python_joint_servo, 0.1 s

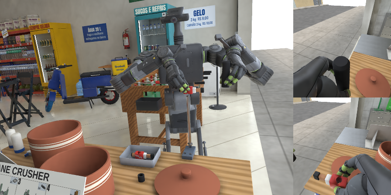R joints 71 25 -59 116 40 -89 101, 484 16 323, 15 55 -82, 97 -26 0, 20, tips 15 28 124, 24 62 125, 6 62 125, -10 43 56, -22 42 51. L joints 60 41 -34 113 46 -89 83, 540 178 355, 26 -52 -81, -90 -44 0, 23, tips 16 -27 124, 24 -62 126, 7 -66 125, -10 -43 56, -22 -42 51. Torso joints 351. Base. Camera 1494 -30 556, -96 -14 -25, -12 99 -10
right.servo_j([1.237, 0.429, -1.036, 2.018, 0.704, -1.558, 1.766])
right.gripper.move(0.020)
right.move_thumb(0.015, 0.028, 0.124)
right.move_index(0.024, 0.062, 0.125)
right.move_middle(0.006, 0.062, 0.125)
right.move_ring(-0.010, 0.043, 0.056)
right.move_little(-0.022, 0.042, 0.051)
left.servo_j([1.043, 0.715, -0.591, 1.966, 0.806, -1.560, 1.443])
left.gripper.move(0.023)
left.move_thumb(0.016, -0.027, 0.124)
left.move_index(0.024, -0.062, 0.126)
left.move_middle(0.007, -0.066, 0.125)
left.move_ring(-0.010, -0.043, 0.056)
left.move_little(-0.022, -0.042, 0.051)
torso.move(0.351)
base.move(0.000, 0.000, 0.000)

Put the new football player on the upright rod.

right.servo_j([1.230, 0.435, -1.034, 2.017, 0.699, -1.545, 1.762])
right.gripper.move(0.005)
right.move_thumb(0.017, 0.050, 0.116)
right.move_index(0.022, 0.051, 0.122)
right.move_middle(0.005, 0.052, 0.121)
right.move_little(-0.021, 0.041, 0.052)
left.gripper.move(0.007)
left.move_thumb(0.018, -0.044, 0.119)
left.move_index(0.022, -0.050, 0.122)
left.move_middle(0.007, -0.060, 0.123)
left.move_little(-0.021, -0.041, 0.052)
